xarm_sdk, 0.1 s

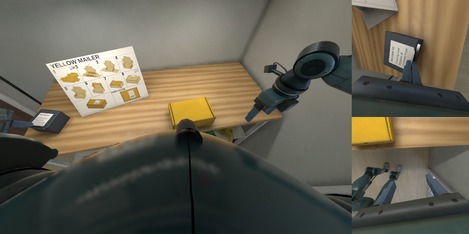R 361 -280 1027, -1 -1 -100, 43 -90 0, 80. L 315 739 886, 39 -2 -92, -92 3 -39, 0. Base. Head 4 58. Camera 98 5 1385, 54 4 -84, 8 -100 0
right.set_servo_cartesian([360.8, -280.5, 1026.9, 179.8, 0.6, 25.3])
right.set_gripper_position(615)
left.set_servo_cartesian([315.0, 739.3, 886.3, -156.9, -0.3, -92.2])
left.set_gripper_position(1)
base.move(0.0, 0.0, 0.0)
head.move(4.4, 57.5)

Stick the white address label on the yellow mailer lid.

right.set_servo_cartesian([361.0, -280.5, 1026.8, 179.8, 0.6, 25.3])
left.set_servo_cartesian([317.3, 739.4, 890.7, -156.8, -0.3, -92.2])
left.set_gripper_position(0)
base.move(0.1, -0.1, 0.0)
head.move(4.6, 57.5)
